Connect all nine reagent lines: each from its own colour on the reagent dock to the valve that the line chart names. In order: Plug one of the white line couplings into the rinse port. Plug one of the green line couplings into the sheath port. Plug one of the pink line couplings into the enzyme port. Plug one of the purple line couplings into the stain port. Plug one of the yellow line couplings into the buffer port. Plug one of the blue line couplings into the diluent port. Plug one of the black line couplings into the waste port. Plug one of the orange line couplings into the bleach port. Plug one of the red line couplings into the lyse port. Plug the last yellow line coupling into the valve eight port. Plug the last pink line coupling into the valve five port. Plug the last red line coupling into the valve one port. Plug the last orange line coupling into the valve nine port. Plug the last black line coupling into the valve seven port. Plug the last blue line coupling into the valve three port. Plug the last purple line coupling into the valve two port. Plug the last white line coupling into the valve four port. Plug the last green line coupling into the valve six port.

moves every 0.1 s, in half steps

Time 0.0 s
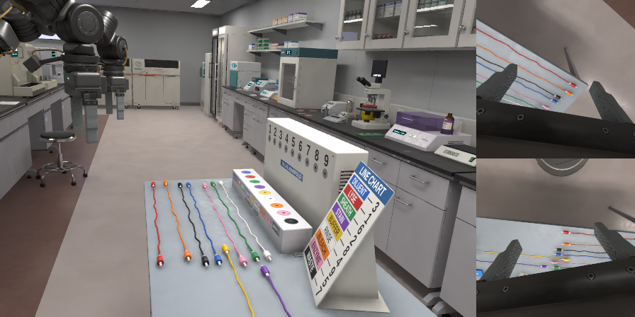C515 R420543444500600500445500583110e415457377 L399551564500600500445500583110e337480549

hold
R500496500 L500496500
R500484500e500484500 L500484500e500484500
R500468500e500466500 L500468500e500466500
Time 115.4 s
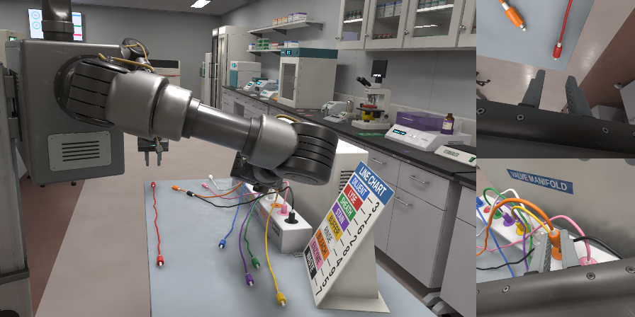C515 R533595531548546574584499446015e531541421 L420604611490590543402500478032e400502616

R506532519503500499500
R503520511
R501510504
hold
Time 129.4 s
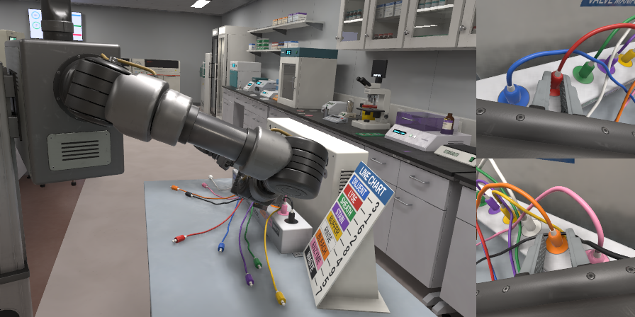C515 R534608533548548574584499446031e528549425 L516608605584546472468500405015e401548612

Le499488502
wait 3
L500498500500500500500
hold
hold
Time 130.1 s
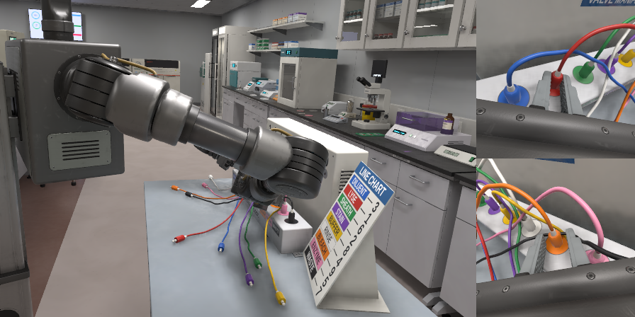C515 R534608533548548573584499446031e528549425 L516608605584546472468500405015e401547612

hold
L498498499500500500517
hold
hold
L498504499
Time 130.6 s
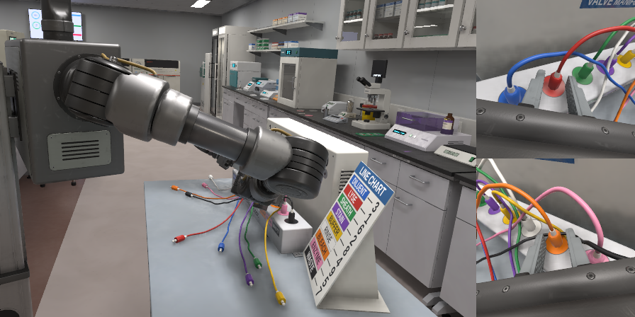C515 R534608533548548574584499446031e528549425 L516607605584546472468500405032e401546612

hold
hold
hold
R496490492502500501500 L493494502501500498500
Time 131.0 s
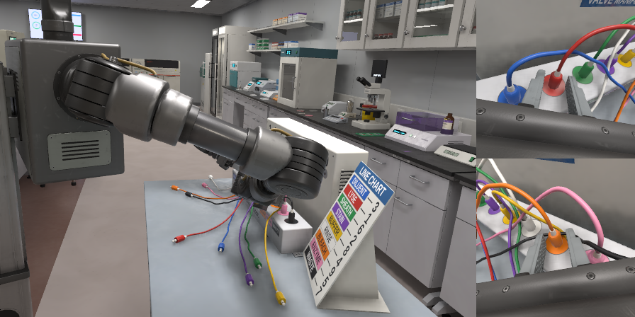C515 R534608533548548574584499446031e528549425 L516607605584546472468500405032e401547612

R489478484504500499500 L484486505
R481470468 L467476512500500500500
R470468457499498502500 L451472515501500503500
R466468451491498508500 L441470519503500509500
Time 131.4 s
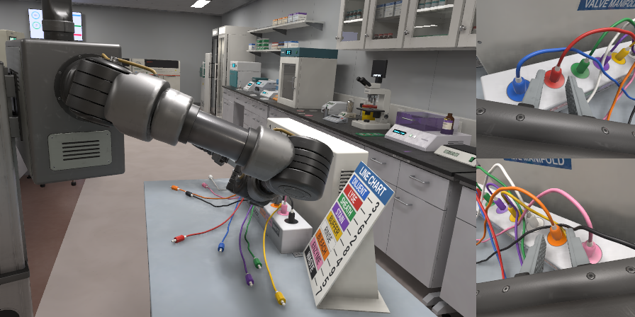C515 R530602527547547574584500446031e529547418 L510603607584546472468501405032e394543616

R464472450484500511500e516444478 L441474519505500516500
R466476455479500514500e521416507 L448476519507500523500
R473480460475500517500e522392537 L453484516508500528500
R482474458474506521500e518382554 L456484513506496527500
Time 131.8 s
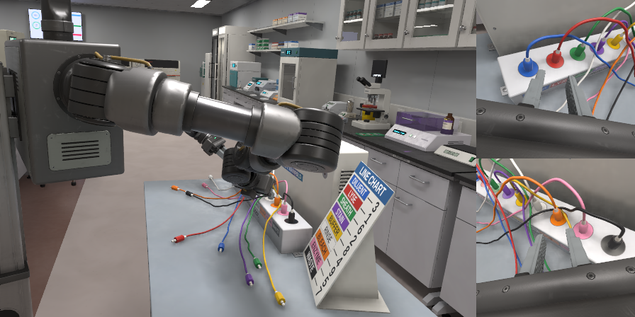C515 R523597517541561568585502447031e533531418 L498598611576560475468501405032e387532620

R488464458477512524500e508384553 L455488508504488527500
R493450462481518525500 L458486505501480521500
R497440463487524525500 L462488500498474514500
R501438465491528527500 L463490496495468509500
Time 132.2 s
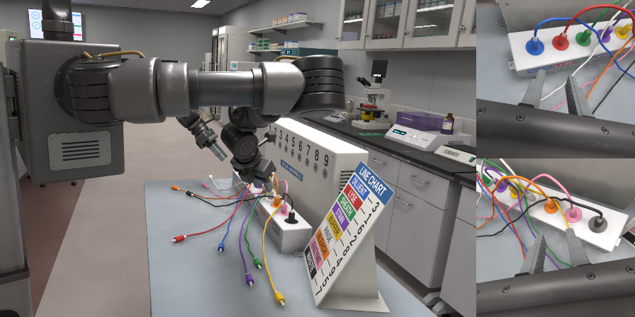C515 R521587509536575555577510437031e533509426 L489595612569571485482497402032e382526622

R500442466491530527500 L466490493494464506500
R503452465492532525500 L466490493492464506500
R503462465493534523500 L464490495492464506500
R503470465493534521500 L464490495494464506500
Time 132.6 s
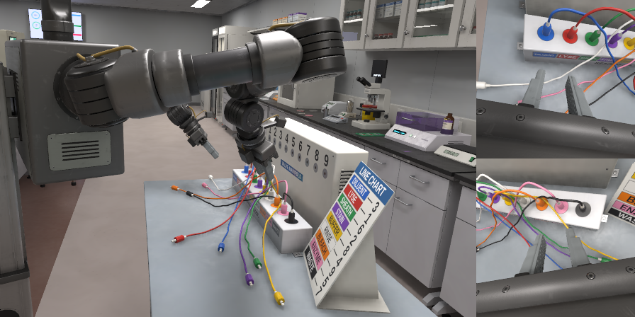C515 R521576502533584544558519421031e531494425 L481593611567574500509491401032e375525623

R501476465491534520500 L465490493494464506500
R502482463492534518500 L464490495492462506500
R502486461493534516500e489466494 L464490495492462506500e502480501
R504492461491534516500 L464492495493464508500
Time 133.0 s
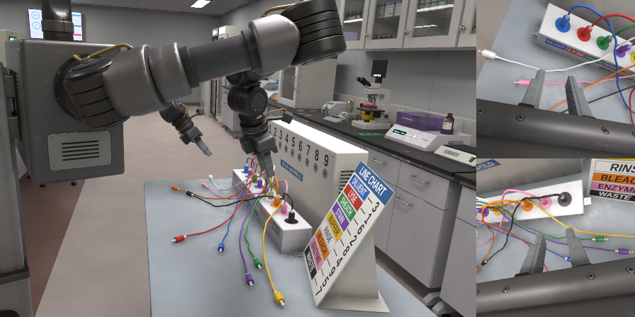C515 R521572494530590531534521408031e528487424 L473591610563577514536487408032e374522623

R504496461491536514500 L463492492493464508500
R504500461492536512500 L462492494492464506500
R503502459492534512500e492482498 L462490494492462506500
R505504459490536511500e489470503 L462492494494462506500
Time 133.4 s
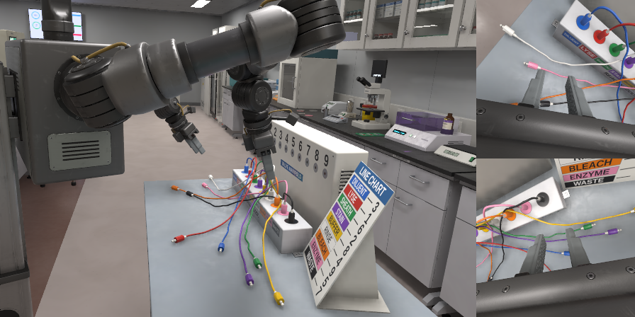C515 R522572485527594518507517402031e527483423 L465589609554580525560484421032e377518623

R505508459491536510500e490474505 L465494493493464508500
R503512459491536508500 L468498494491464508500
R503518459490536505500 L475500494491462508500e552458488
R505520459491538503500 L478506495493462508500e563446483
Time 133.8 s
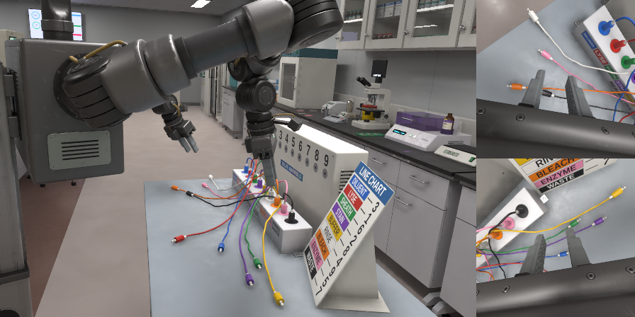C515 R523574476525597504479510403031e526480424 L458588607542584533579483441032e385511622

R505520458491538503500 L484510497494462506500e562442478
R505522458491538503500 L486512498494462506500e561450476
R505526459489538503500e497496516 L484512497493462508500e557462479
R504528461489536501500e497492522 L484510497491464508500e550466476
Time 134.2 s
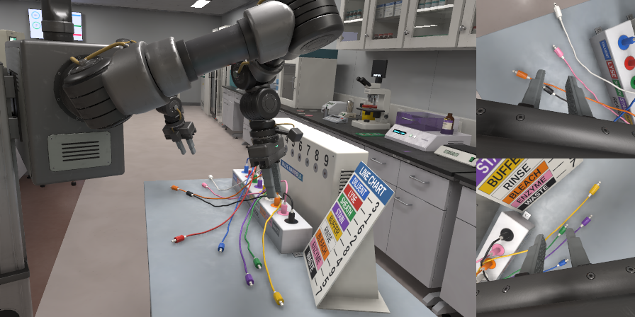C515 R524580467522597491452502412031e526481426 L455590607528588539593485466032e397501617

R504530461490536499500 L484512497492464506500e543478478
R502534461490536497500 L486512498494464506500e540488480
R505536459489538496500 L487514496494462506500e538482479
R505540459489538494500 L487512494492462506500e534482480
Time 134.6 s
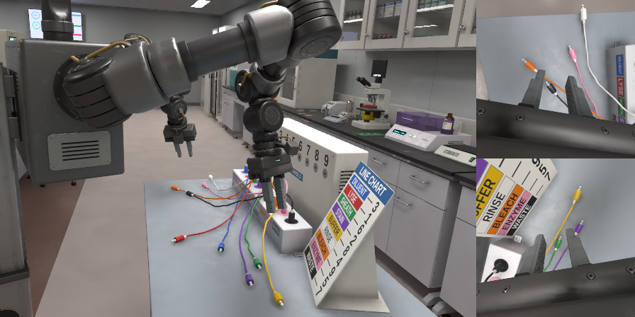C515 R525586460520596479432498426031e527485429 L452593606515591540599488490032e406497612

R504544461489536494500 L487510494492464506500
R502550463489536494500 L485510495494464506500
R502556463490536492500 L485512495494464506500
R504562463489534490500 L487512496492464506500
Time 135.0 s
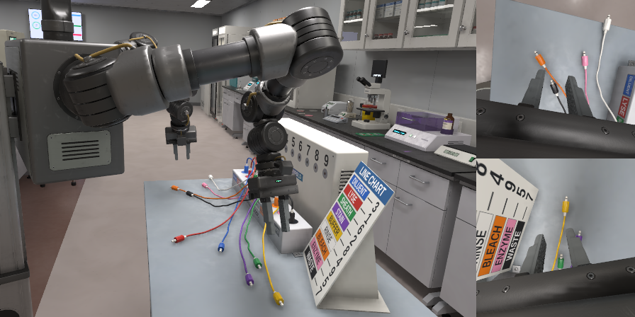C515 R525598451515592465413496451031e530494432 L449596605499593536597493521032e411497610

R503566465489534490500 L487512494492464506500e519492487
R502562467490532491500 L487510494494466506500e520488485
R503556472492528491500 L489508494494470504500e511498493
R501542477494522494500 L491506495495478503500
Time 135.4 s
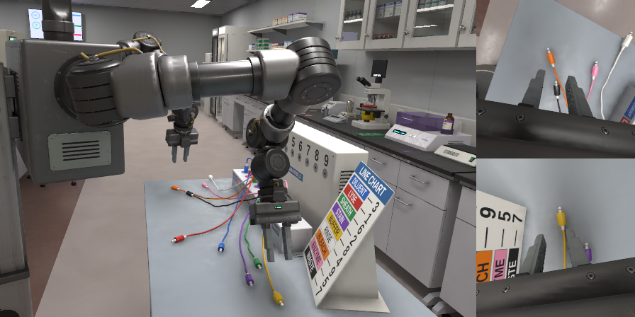C515 R526611444512588455404500473031e532506436 L446598604487595530589498545032e414496608

R500526487496514494500 L494504498497486503500
R500512494 L496502499
hold
R499500497500500500500 L501498498500500500500
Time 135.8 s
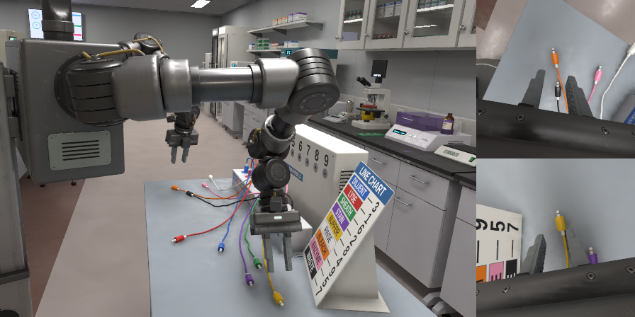C515 R526615442511587452402502480031e532510437 L446599603484595527586500551032e415497608

hold
L500500500
hold
R498502499
R497512495501498503500
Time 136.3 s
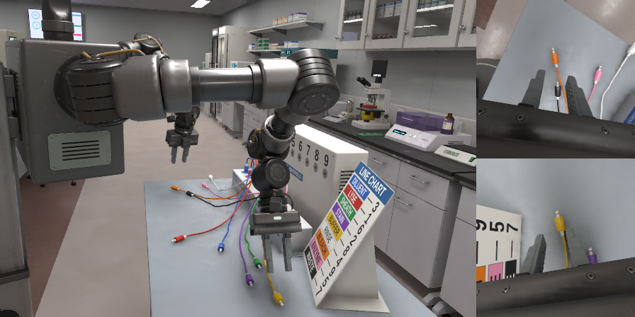C515 R526615441511587452402501480031e532510437 L446599603484595527586500551032e415497608

R496526486501496503500
R496540480503494503500
R497546476e504526487
R501542479502496501500
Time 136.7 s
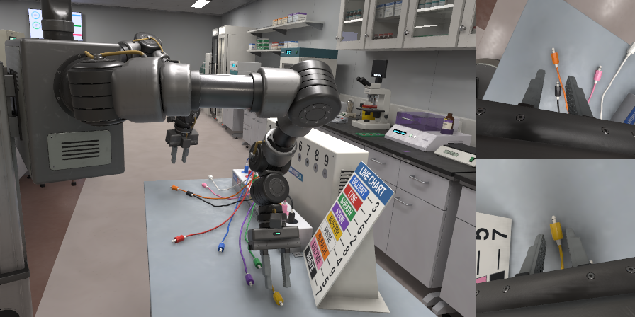C515 R526624437511588454403500476031e533515434 L446598603484595527586500551032e415497608

R501534484
R499522489
R500512494
hold
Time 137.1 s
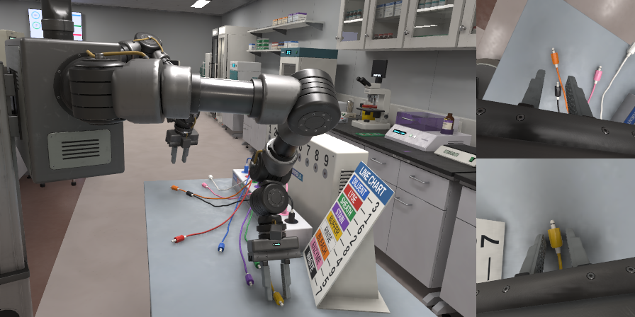C515 R526628435512588454403500475031e533519433 L446599603484595527586500551032e415497608

hold
R500498500500500500469
hold
R500500500
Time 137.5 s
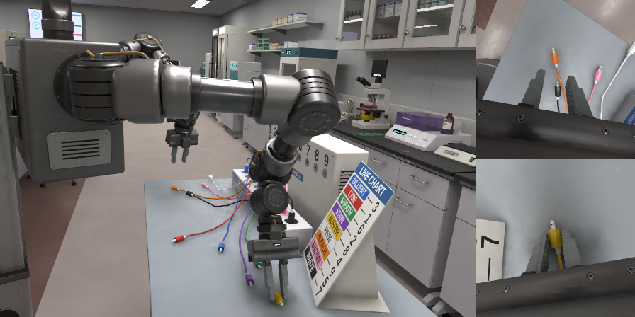C515 R526628435512588454403500475017e533519433 L446599603484595527586500551032e415497608

hold
hold
hold
R499492502
R499480508
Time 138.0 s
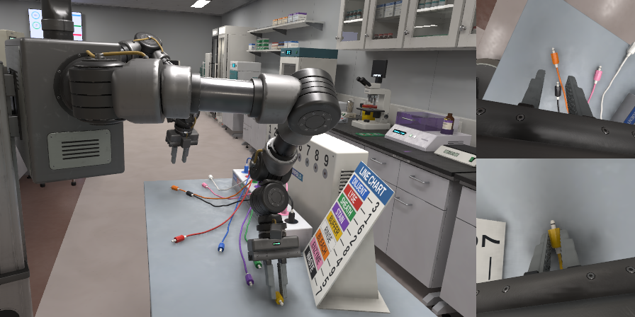C515 R526627435511588454403500475015e533519433 L446599603484595527586500551032e415497608

R500462519500498500500
R503448530500494500500
R510436545500486500500
R521432559499478502500
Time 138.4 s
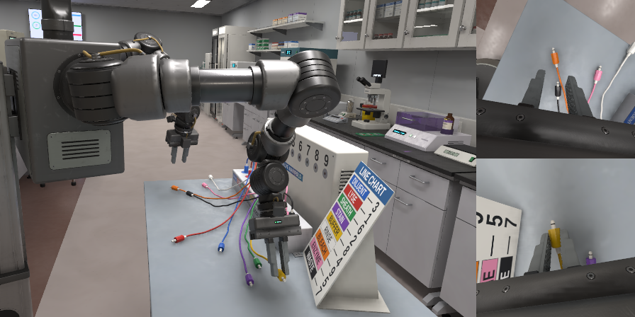C515 R527615443515588456405500468015e532511436 L446599603484595527586500551032e415497608

R531430573499470502500
R538432578498464499500e479438552
R540432583501462498500
R540432583500462500500
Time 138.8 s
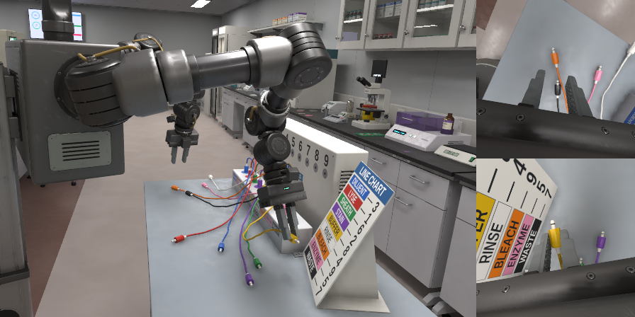C515 R535600460526588461417500445015e528498446 L446599603484595527586500551032e415497608

R540434583500462500500
R540434583500462500500
R540434585501462498500
R537436581501462498500
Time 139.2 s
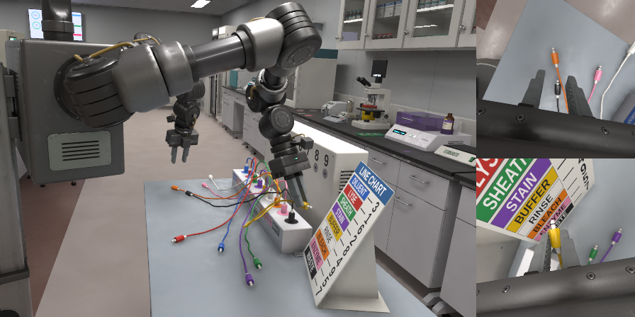C515 R544586478536588469436499424015e523488453 L446599603484595527586500551032e415497608

R530444577500460500500
R521454572500460500500e478468522
R510470564500462500500e481474521
R500480559503462499500e485480514
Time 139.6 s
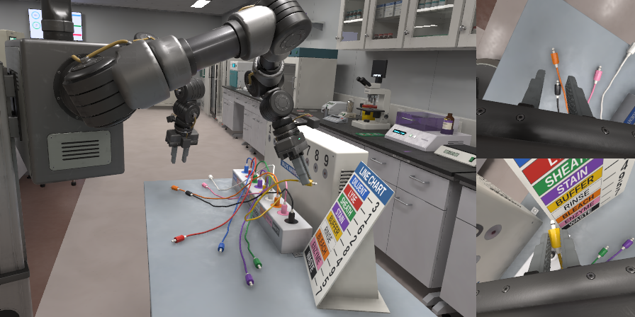C515 R548578493543588480460499408015e518481458 L446599603484595527586500551032e415497608

R493488554502462501500
R490490551500462500500
R490492551500462500500
R488492551502462501500
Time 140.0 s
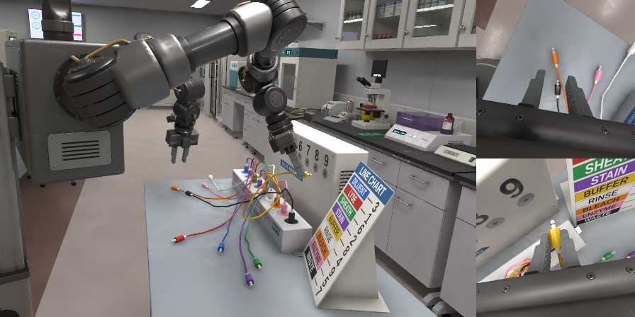C515 R546576503546588492484499401015e516479460 L446599603484595527586500551032e415497608

R488492551502462501500e503504499
R488492551500462500500e508512496
R495496549500466500500e504510499
R502498545502468501500
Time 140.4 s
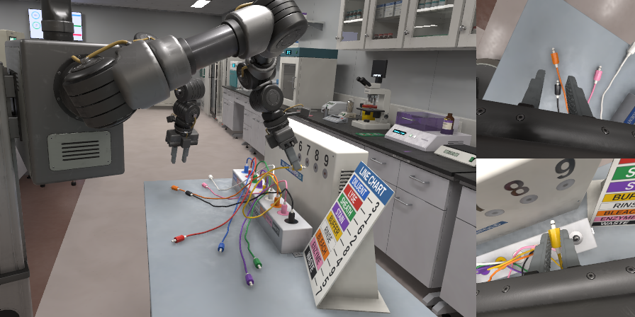C515 R544574515546588506515499401015e517480460 L446599603484595527586500551032e415497608

R509504537502476501500e509516497
R517508526501486498500e516530497
R520510515500492500500
R519510506
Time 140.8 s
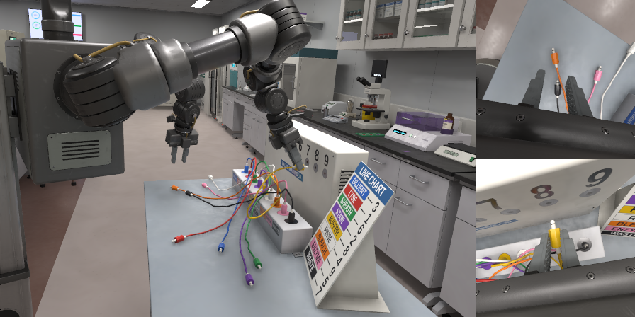C515 R547576520545588511525499403015e519485460 L446599603484595527586500551032e415497608

hold
R502500501
hold
hold
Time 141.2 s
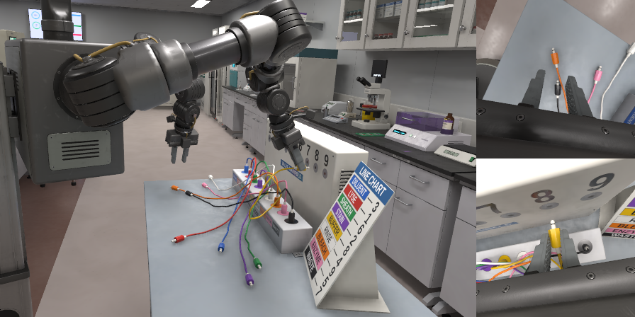C515 R548576520545588511525500403015e519486460 L446599603484595527586500551032e415497608

hold
R508500501
R514500502
R522500505501500498500
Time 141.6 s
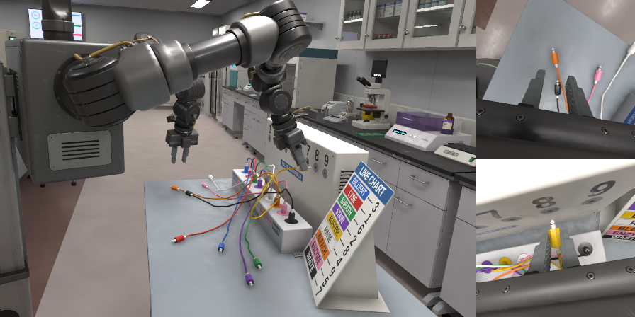C515 R550576521545588511525500403015e520486460 L446599603484595527586500551032e415497608

R525500506
R525500506
R522500505
R518500504503500499500
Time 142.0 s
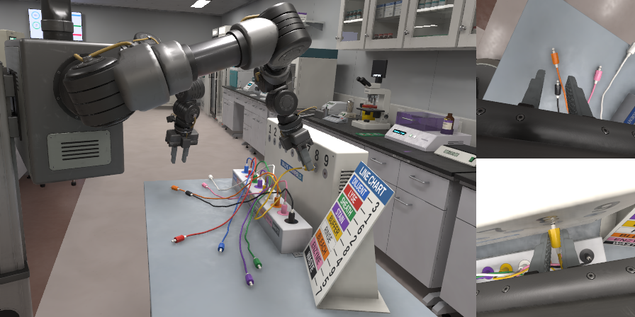C515 R554576522545588511525500403015e520487460 L445598603484595527586500551032e415497608

R518500504 L500500500
R516500503501500496500
hold
hold
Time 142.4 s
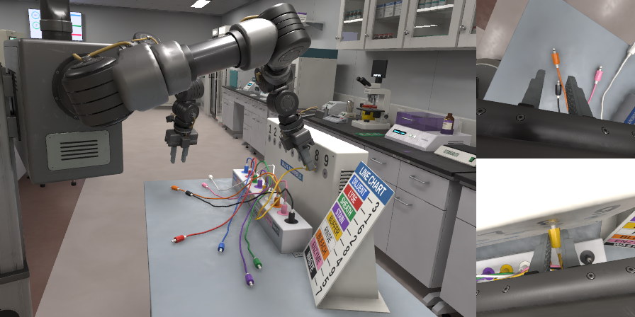C515 R555576522546588512525500403015e520488460 L445598603484595527586500551032e415497608

R522500505502502494500
R531500508502502492500
R537498508503500490500e507516498
R541498509e510522495
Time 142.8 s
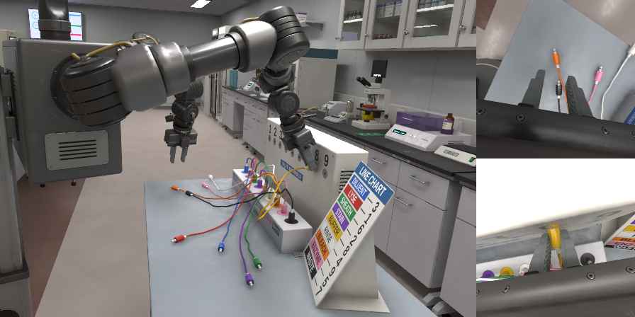C515 R556576522547588511525499403015e520489461 L445598603484595527586500551032e415497608

R537498508e505512497
R537498508506502489500
hold
hold
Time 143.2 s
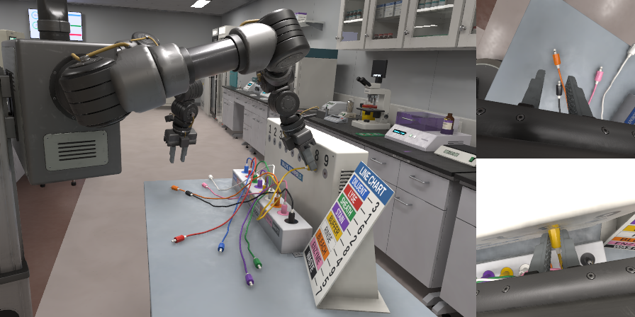C515 R556576522547588511525499403015e521491460 L444598603484595527586500551032e415497608

R527500507504500493500
R518500504504500495500
R510500501501500496500
R503500499500500500500
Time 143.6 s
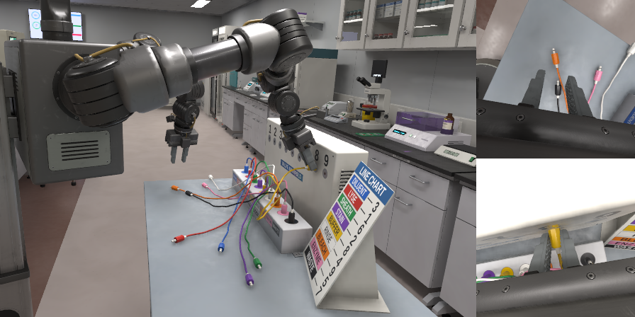C515 R556576522547588512525500403015e521490460 L445598603484595527586500551032e415497608

R498500499
R494500498
R494500498499500502500
hold
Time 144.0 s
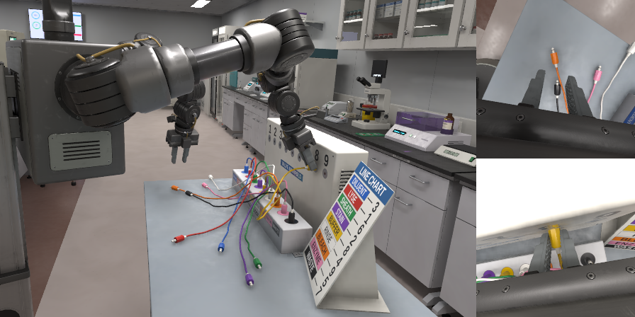C515 R556576522546588512525500403015e521490459 L446599603483595527586500551032e415497608

hold
R498498499500500500500
hold
hold
hold
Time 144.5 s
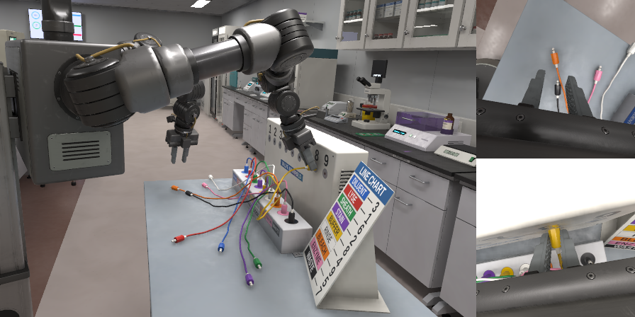C515 R556576522547588512525500403015e521490459 L446599603484595527586500551032e415497608

R498500499
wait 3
R498498499500500500517
hold
hold
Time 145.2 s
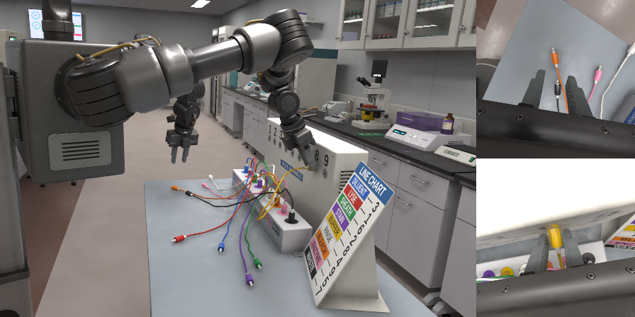C515 R556576522547588512525500403029e521490459 L446599603484595527586500551032e415497608

R500500500
hold
hold
hold
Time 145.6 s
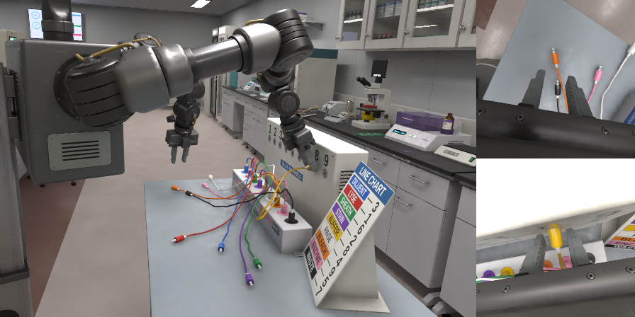C515 R556576523547588512525500403032e521490459 L446599603484595527586500551032e415497608

hold
R493492496 L509506505
R485484493499500502500 L522512511
R481472494 L537524521
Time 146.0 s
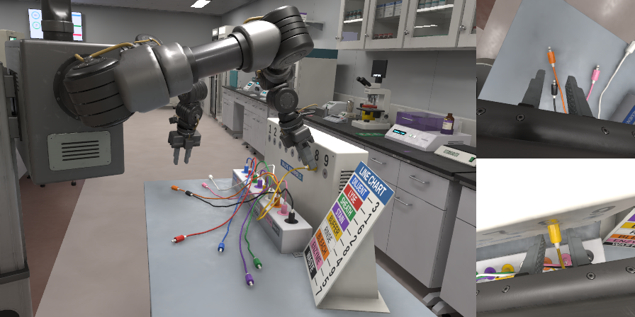C515 R555574522546588512525500403032e521489459 L448600604483595527586500551032e416498607

R475462492 L553534530
R466452487 L570544538
R458448480 L577548542499500497500
R457454476 L574544539
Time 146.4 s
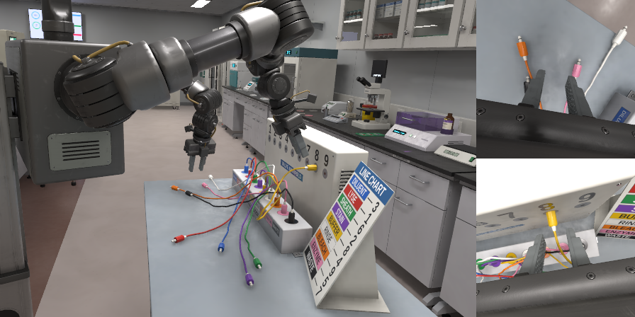C515 R547564519546588512525500403032e520482455 L463610613484595526586501551032e425507603

R459464476e485454482 L562538535
R470478482e484460491 L546528526
R479486487e487470494 L530518516
R490494492 L515508507
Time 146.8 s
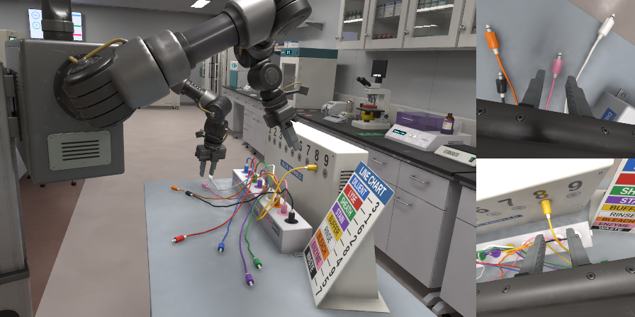C515 R541559515546588512525500403032e517474453 L472615618484595526586500551032e433515596

hold
hold
hold
L497510503
L496522507
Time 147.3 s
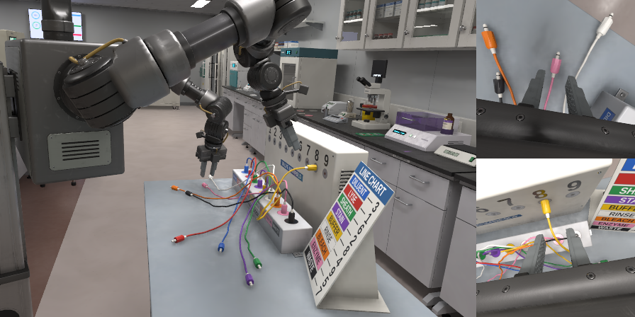C515 R541559515546588511525500403032e517473453 L472615618484595527586500551032e433516596

L492536512e496536505
L491544514e494548506
L491544514
L494538511
